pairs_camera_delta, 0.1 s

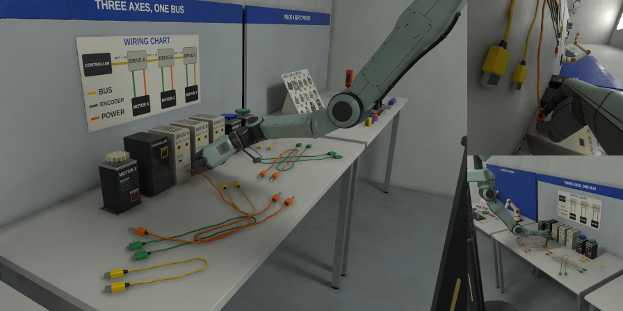R -134 52 1310, -72 41 57, -49 28 -82, 2, tips 21 41 148, 21 70 150, 8 54 76, -13 51 68. Base. Camera 521, 0 -95 -32

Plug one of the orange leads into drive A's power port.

position x=-9 y=-3 z=+6 rotation rx=+0.2 ry=+0.1 rz=+0.1 grip=-2 thumb thumb_x=+5 thumb_y=+34 thumb_z=-14 index index_x=+7 index_y=-35 index_z=-18 middle middle_x=+0 middle_y=-1 middle_z=+1 ring ring_x=+0 ring_y=-1 ring_z=+1
